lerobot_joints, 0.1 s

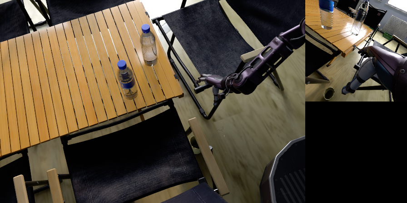R joints 8 125 -36 125 53 -51 136, 371 -491 495, 34 1 -94, 20 -98 6, 81, tips 13 -19 99, 18 98 99, 3 99 100, -10 99 97, -23 95 81. Torso joints 129. Camera 673 21 1520, -8 -48 -88, -94 32 -9
{"j1.pos": 8.2, "j2.pos": 125.3, "j3.pos": -35.7, "j4.pos": 124.5, "j5.pos": 52.6, "j6.pos": -50.9, "j7.pos": 136.1, "grip.pos": 100, "thumb_x.pos": 12.8, "thumb_y.pos": -19.4, "thumb_z.pos": 98.6, "index_x.pos": 17.7, "index_y.pos": 98.3, "index_z.pos": 98.8, "middle_x.pos": 3.1, "middle_y.pos": 99.1, "middle_z.pos": 99.6, "ring_x.pos": -10.5, "ring_y.pos": 98.9, "ring_z.pos": 97.0, "little_x.pos": -23.1, "little_y.pos": 94.7, "little_z.pos": 80.8, "t1.pos": 129.0}

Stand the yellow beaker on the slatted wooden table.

{"j1.pos": -2.0, "j2.pos": 121.4, "j3.pos": -29.7, "j4.pos": 125.4, "j5.pos": 54.2, "j6.pos": -54.2, "j7.pos": 133.7, "grip.pos": 100, "thumb_x.pos": 13.1, "thumb_y.pos": -19.5, "thumb_z.pos": 98.5, "index_x.pos": 17.6, "index_y.pos": 98.3, "index_z.pos": 98.8, "middle_x.pos": 3.1, "middle_y.pos": 99.1, "middle_z.pos": 99.5, "ring_x.pos": -10.5, "ring_y.pos": 98.7, "ring_z.pos": 97.1, "little_x.pos": -23.9, "little_y.pos": 96.7, "little_z.pos": 79.5, "t1.pos": 129.2}
